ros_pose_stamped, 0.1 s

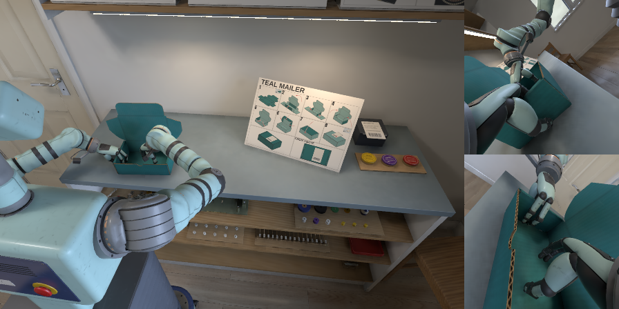R 512 4 15, 0 1 -100, 53 85 1, 51, tips 12 9 104, 18 71 105, 4 75 105. L 478 115 17, 5 -29 -95, -17 94 -30, 5, tips 12 -27 103, 18 -44 106, 3 -46 105. Base. Camera -208 -455 820, 70 10 -71, 13 -99 -1
right_pose: {position: {x: 0.5120, y: 0.0040, z: 0.0145}, orientation: {x: 0.276, y: 0.961, z: 0.004, w: 0.001}}
right_gripper: {position: 0.0512}
right_thumb: {thumb_x: 0.0124, thumb_y: 0.0088, thumb_z: 0.1041}
right_index: {index_x: 0.0178, index_y: 0.0707, index_z: 0.1053}
right_middle: {middle_x: 0.0037, middle_y: 0.0745, middle_z: 0.1049}
left_pose: {position: {x: 0.4778, y: 0.1153, z: 0.0166}, orientation: {x: -0.091, y: 0.984, z: -0.150, w: 0.013}}
left_gripper: {position: 0.0052}
left_thumb: {thumb_x: 0.0115, thumb_y: -0.0271, thumb_z: 0.1032}
left_index: {index_x: 0.0181, index_y: -0.0440, index_z: 0.1057}
left_middle: {middle_x: 0.0032, middle_y: -0.0458, middle_z: 0.1051}
base: {forward: 0.0000, left: 0.0000, turn_left: 0.000}

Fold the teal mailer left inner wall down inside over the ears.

right_pose: {position: {x: 0.5127, y: 0.0028, z: 0.0033}, orientation: {x: 0.277, y: 0.961, z: 0.001, w: -0.001}}
right_gripper: {position: 0.0535}
right_thumb: {thumb_x: 0.0128, thumb_y: 0.0074, thumb_z: 0.1047}
right_index: {index_x: 0.0178, index_y: 0.0725, index_z: 0.1059}
right_middle: {middle_x: 0.0037, middle_y: 0.0729, middle_z: 0.1046}
left_pose: {position: {x: 0.4782, y: 0.1160, z: 0.0103}, orientation: {x: -0.089, y: 0.983, z: -0.157, w: 0.012}}
left_gripper: {position: 0.0000}
left_thumb: {thumb_x: 0.0120, thumb_y: -0.0306, thumb_z: 0.1027}
left_index: {index_x: 0.0176, index_y: -0.0405, index_z: 0.1047}
left_middle: {middle_x: 0.0032, middle_y: -0.0443, middle_z: 0.1045}
base: {forward: 0.0000, left: -0.0001, turn_left: 0.000}
